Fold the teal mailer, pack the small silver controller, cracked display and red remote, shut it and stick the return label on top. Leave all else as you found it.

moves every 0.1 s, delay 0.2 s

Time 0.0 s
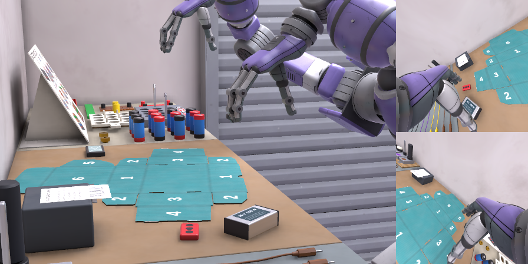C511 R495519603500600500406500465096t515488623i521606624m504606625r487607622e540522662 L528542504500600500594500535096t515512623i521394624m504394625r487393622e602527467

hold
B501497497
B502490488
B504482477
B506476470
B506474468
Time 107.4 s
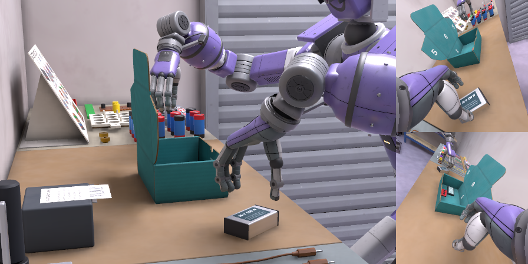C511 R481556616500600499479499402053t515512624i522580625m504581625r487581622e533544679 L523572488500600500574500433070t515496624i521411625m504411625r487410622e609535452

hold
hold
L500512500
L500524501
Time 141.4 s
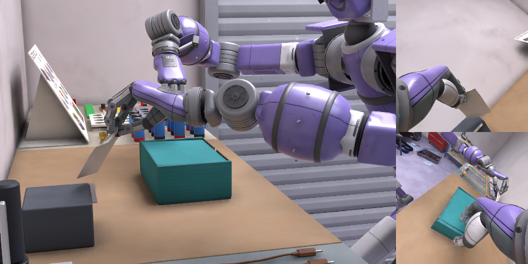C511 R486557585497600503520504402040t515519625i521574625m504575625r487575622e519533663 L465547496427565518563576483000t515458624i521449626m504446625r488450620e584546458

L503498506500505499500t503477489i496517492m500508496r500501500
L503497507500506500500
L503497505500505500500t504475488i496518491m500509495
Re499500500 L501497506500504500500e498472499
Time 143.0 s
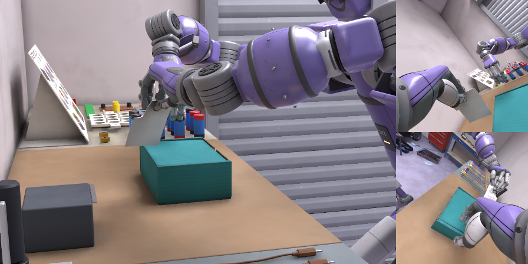C511 R486557585497600503520504402040t515519625i521574625m504575625r487575622e519533663 L482541532462568563534574441000t515457623i521449626m504446624r488453620e571508464

L513502543500516500500t507464478i497527485m501513492
L508501528500510500500
L504501514501505500500
hold
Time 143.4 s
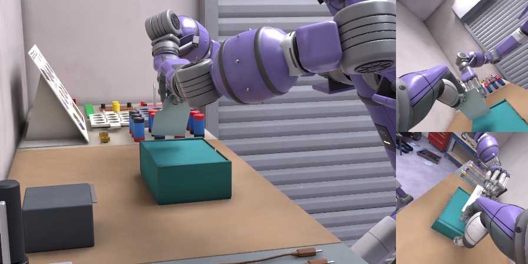C511 R486557585497600503520504402040t515519625i521574625m504575625r487575622e519533663 L488542552479569570519573434000t515457623i521449626m506446624r488455619e562508469

Lm496514492r500501500
hold
Lt508464477i497528484
hold
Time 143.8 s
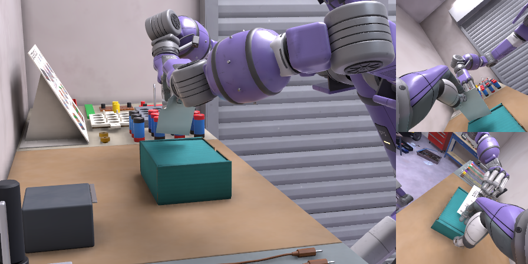C511 R486557585497600503520504402040t515519625i521574625m504575625r487575622e519533663 L490543555483568571516573434000t514456623i521449626m505446624r488456619e560508471

R501501495 L501508500499500501500
R503502488 L502518500499500502500
R504504481 L502522496
R505506477 L502520491
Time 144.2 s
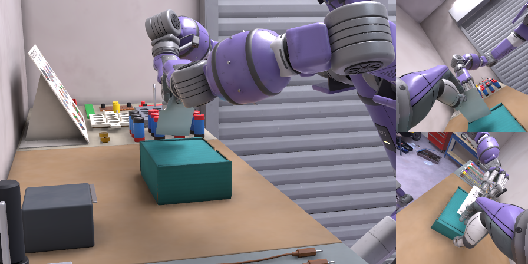C511 R486557583497600503520504402040t515519625i521574625m504575625r487575622e518533661 L490545555482568571515573433000t515456623i521448626m501447624r488456619e560511470

R506509476 L503520487t507463478r500501500
R505512477 L503518483t507464478m504513492
R504515481 L504519481e504508495
R503516487 L503522483r501501500e504509497
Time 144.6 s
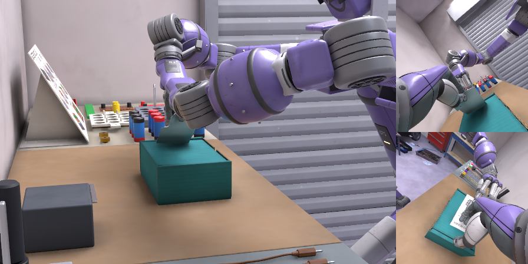C511 R488560574497600503520504402040t515519625i521574625m504575625r487575622e515535655 L491554551481568571515573433000t516456623i521448626m501447624r488456619e562516468

R502515493 L502516488e503506497
R500514498 L501509494
R500511499 L500503498t506465479i497529483
R500509500
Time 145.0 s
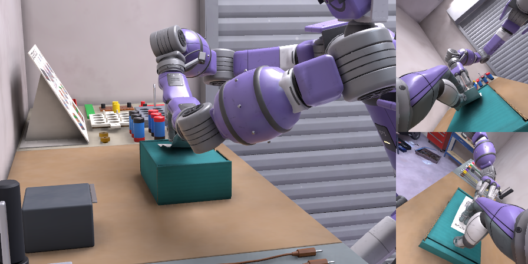C511 R490567569497600503520504402040t515519625i521574625m504575625r487575622e515538653 L492561545481568571514573433000t516456623i521448626m501447624r489457619e563518467

R499509501
R499509502
Ri500502501 L500500500
Rm500503502
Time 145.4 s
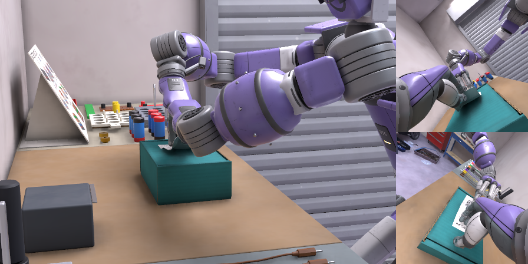C511 R490568568497600502520502402039t515519625i521573625m504573624r487575622e515539654 L492562544481568571515573433000t515456623i521448626m501447623r489457619e563518467

Ri500503501 Lt505465479m504514491
hold
Ri500504501m500503502
L498501500
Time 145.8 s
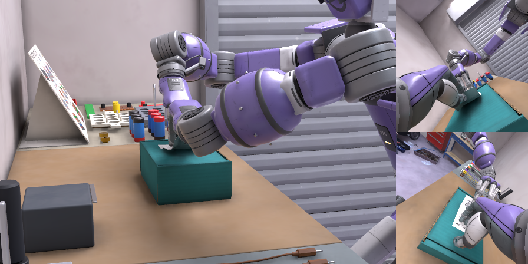C511 R490568568497600501520502402039t515519625i521573625m504573625r487575622e515539654 L492562544481568571515573433000t515457623i521448626m503447624r489457619e563518467

Rm500504502
Ri500504501
hold
Ri500505501m500504502
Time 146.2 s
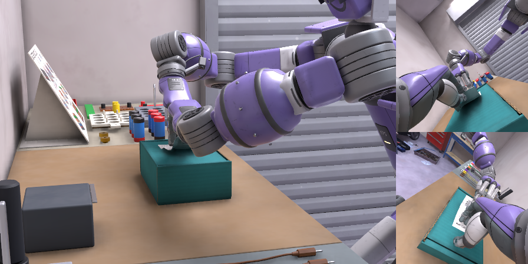C511 R490568568496600501520502402039t515519625i521573625m504573625r487575622e515539654 L492562544481568571515573433000t515457623i521448626m504447623r489457619e563519467

Lt503478489i498519491m501508495
Rm500505502 Lt500496499i500503499m500502499
Ri500505501 Lt500501500i500499500m500499500r500499500
Lt500501500i500498500m499498500r500498500
Ri500506501 Lt500502500i500498500m500498500r500497500
Lt500502500i500498500m500497500r500497500
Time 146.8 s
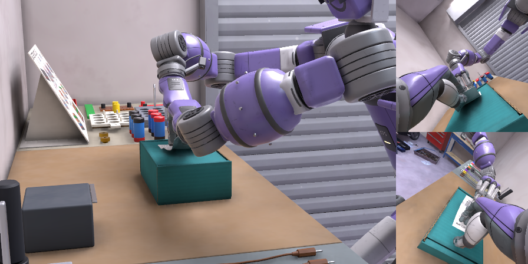C511 R490568568496600501520502402039t515519625i521573625m504574625r487575622e515539654 L492562544481568571514573433000t516458623i521446626m504446624r489457619e562518467

Lt499509500i500490499m500492500r500488501
Lt499514500i500489499m500490501r499483502
Lt499515500m500493501r499486502
Lt499513500m500497501r499489502
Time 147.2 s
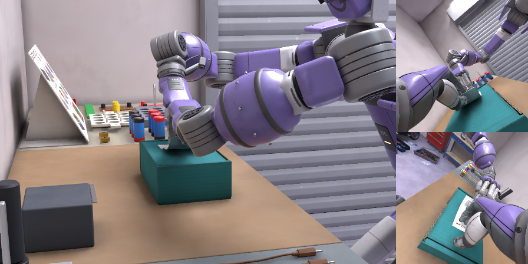C511 R490568568497600501520502402040t515519625i521574625m504574625r487575622e515539654 L492562544481568571514573433013t516466623i521439625m504438624r489446620e562519467

L499500501498500500500t499508501m500499501r499494501
Rm500505503 L498498504492500498500
Ri500506501 L498497505486500497500
Ri500507500 L498497503481499496500t500499500e498470509
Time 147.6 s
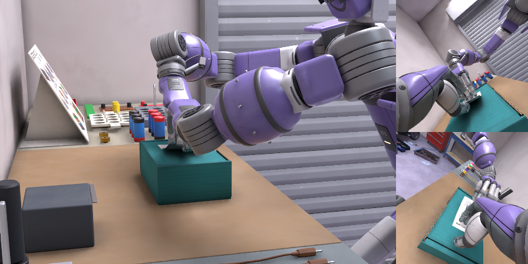C511 R490568568497600501520502402040t515519625i521574625m504574625r487575622e515539654 L492562545481570569515571431029t515478624i522434625m504435625r488435622e562518467

L499498499480499495500t500497500e500471509
Rm499505502 L500497495483499496500t500496500e499476509
L501496491486500497500t500497500e503481505
Ri500500501 L502495485488500497500e506485502
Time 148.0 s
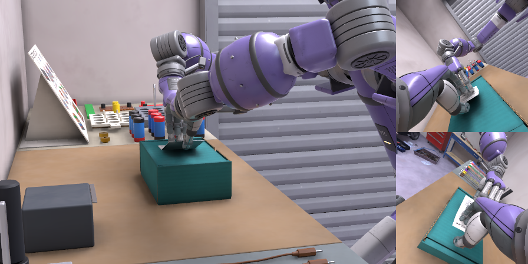C511 R490568568496600501520501402043t515519625i521579625m504575626r487575622e515539654 L492561545487588545520547414025t515474624i522434625m504435625r488434622e561504472

Ri500498500 L504494480490499497500t500501501e509489498
Ri500495500m500500501 L505492476492499498500t500500501e511494494
Ri500495499m500499501 L504494479494500498500t500499500e511499492
Ri500494500 L502497488
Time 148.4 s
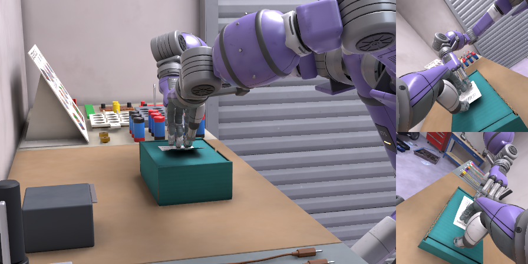C511 R490568568496600500520501402045t515519624i521579626m503578626r487575622e515539654 L494559538489594532522533408024t515473625i522434625m504435625r487434622e564500472

Ri500494500m501498501
Ri500495500
Rm501497501
hold
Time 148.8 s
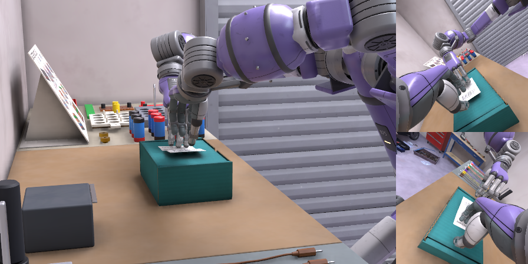C511 R490568568496600500520501402043t515519624i521576626m504578626r487575622e515539654 L495558533491596528522529407023t515472624i522434625m504435625r487434622e567500470

Ri500495499m501496501
L499501501
Rm500495501
Ri500502501
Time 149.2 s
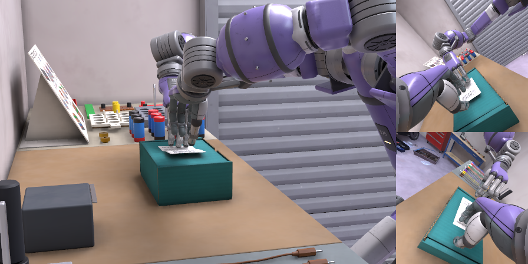C511 R490568567496600500520501402040t515519624i521572625m504577626r487575622e515539654 L495558533491596528522529407023t515472624i522434625m504435625r487434622e566500470

Rm500494501
Ri500503500m501494500
Ri500502500m501493500
Ri500502500
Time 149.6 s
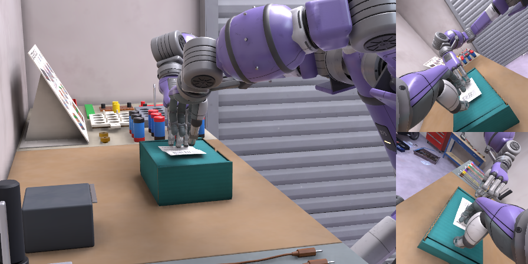C511 R490568567496600500520501402041t515519624i521572626m504577626r487575622e515539654 L495558533491596528522530407023t515472624i522434625m504435625r487434622e566500470

Ri500502500m500493500
hold
hold
Rm500499501
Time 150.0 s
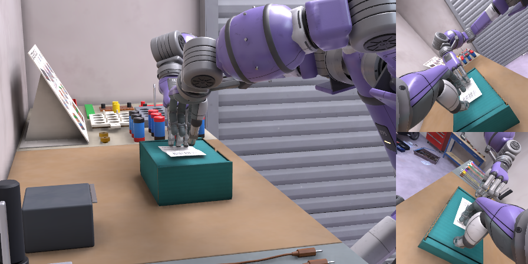C511 R490568568496600501520501402039t515519624i521574625m504572625r487575622e515539654 L495558533491596528522530407023t515472624i522434625m504435625r487434622e566500470

R500506500 L501500497t500505500i499495500m500495500r500495500
R502498492502499500500i500502501m500500501 L504498490501499500500t500510500i499490500m500489500r500489500e510506491
R504493484502499500500i500502501m500501501e493492486 L508496482502497500500t500513500i500487500m500487500r500487500e518511484
R505494477m500503501e492492482 L512494473502496500500e525516479
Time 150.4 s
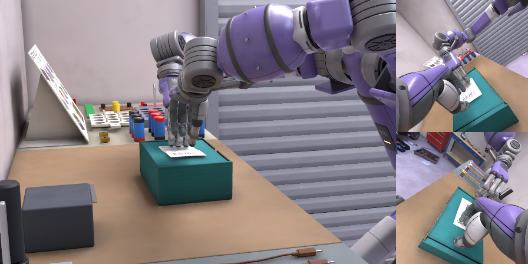C511 R490568567497600501520502402037t515519624i521573625m504570625r487575622e515539653 L495558532491595528522530407027t515474624i521432625m504432625r487432622e567500469

R505501479i500499500m500503500 L513492470503495500500e529517479
R503509487m500503499 L514492468503495500500e529518481
R502508493 L514493468503495500500r500499500e529520483
R503499490 L513493471503495500500e525518487
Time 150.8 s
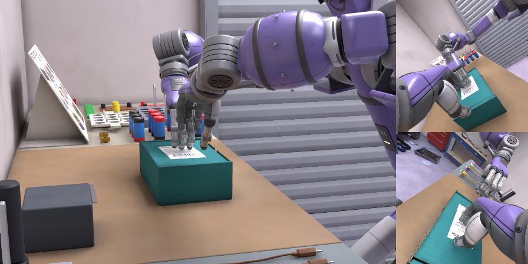C511 R492568558497600503521503402039t515519624i521574625m504573625r487575622e512537646 L501554519488594532529534411050t515485624i521421625m504421625r487421622e580508459

R504494483 L511495474502496500500e520513491
R505495478 L508496481502498499500
R505502480 L505497489501499499500
R503509489 L502499496500499500500
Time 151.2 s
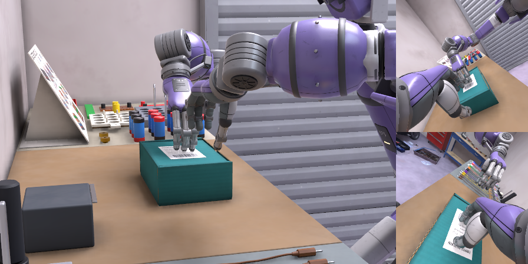C511 R494566551497600503521504402040t515519624i521574626m504574625r487575622e510536640 L506552508486593534534537414050t515486624i521421625m504421625r487420622e590514455

R501510496
R500508499
hold
hold
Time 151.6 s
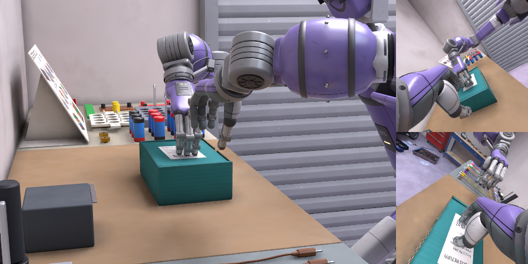C511 R495568548497600502521502402039t515519624i521572625m504574625r487575622e510538638 L507551507486593534535537414050t515486624i521421625m504421625r487420622e591514455

Ri500504501
R499503501m500501501
R499495501i500505501
R500487502i500505501
R500481506i500501500
R498480515500502500500i500499500
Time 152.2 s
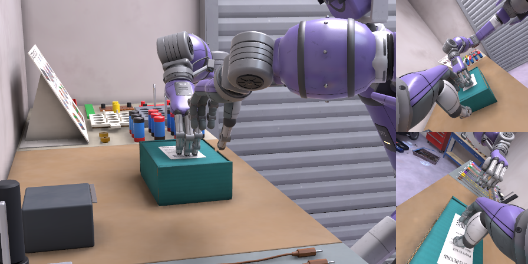C511 R495566548497600502521503402041t515519624i521575626m504575626r487575622e510536638 L507552507486593534535537414050t515486624i521421625m504421625r487420622e591514455

R495482532500506499500i500498500e506490528
R493484548499509499500e512492543
R491485561499510499500e519495552
R489486568499511499500e525496554
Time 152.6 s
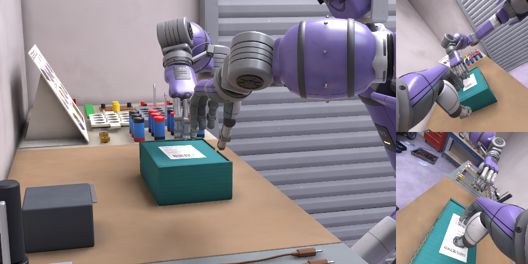C511 R493559556497600503517503401041t515519624i521575626m504575626r487575622e511533644 L507552507486593534535537414050t515486624i521421625m504421625r487420622e591514455

R489487569499512499500e529496551
R491490561499511498500e529497543
R492492550500509498500
R494494535500506499500
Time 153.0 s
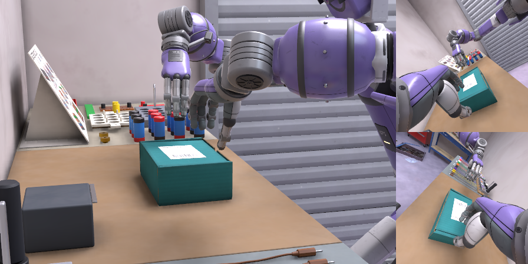C511 R488552588499600500497500400040t515519624i521574626m504575626r487575622e524531672 L507551507486593534535537414050t515486624i521421625m504421625r487420622e591514455

R497497516
R499500504
hold
hold
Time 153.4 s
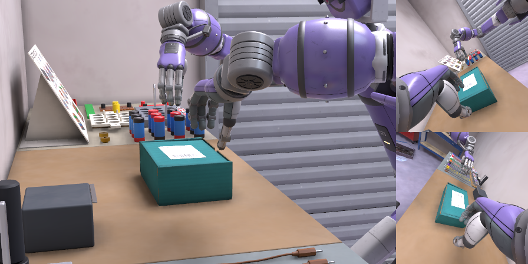C511 R487550600500600499490499401040t515519624i521574626m504575626r487575622e529530677 L507551507486593534535537414050t515486624i521421625m504421625r487420622e591514455

hold
hold
hold
hold
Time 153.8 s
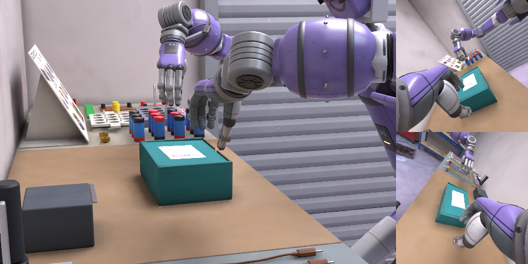C511 R486550600500600500490500400040t515519624i521574626m504575626r487575622e529530677 L507551507486593534535537414050t515486624i521421625m504421625r487420622e591514455

hold
hold
hold
hold
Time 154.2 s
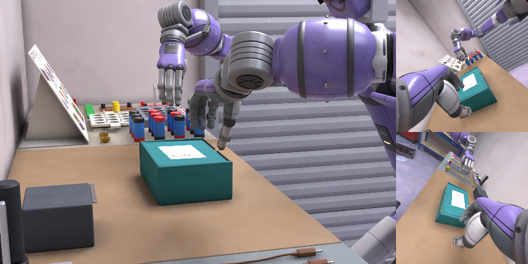C511 R486550600500600500490500400040t515519624i521574626m504575626r487575622e529530677 L507551507486593534535537414050t515486624i521421625m504421625r487420622e591514455

hold
hold
hold
hold
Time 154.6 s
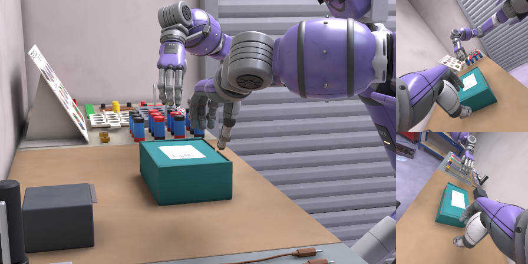C511 R486550600500600500490500400040t515519624i521574626m504575626r487575622e529530677 L507551507486593534535537414050t515486624i521421625m504421625r487420622e591514455

done
